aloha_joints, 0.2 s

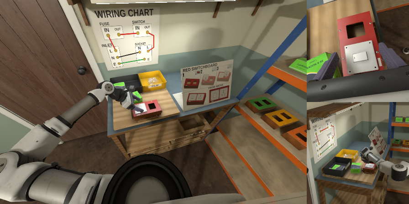R joints -81 88 90 116 59 62 53, 674 26 117, 12 -65 -75, -99 -17 -1, 88. Torso joints 659. Base. Camera 248 -9 599, 67 -8 -74, -12 -99 0
[-1.410, 1.544, 1.568, 2.020, 1.037, 1.090, 0.927, 0.80, 0.659, 0.000, 0.000, 0.000]

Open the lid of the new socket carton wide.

[-1.410, 1.553, 1.550, 2.020, 1.023, 1.101, 0.921, 0.80, 0.659, 0.000, 0.000, 0.000]
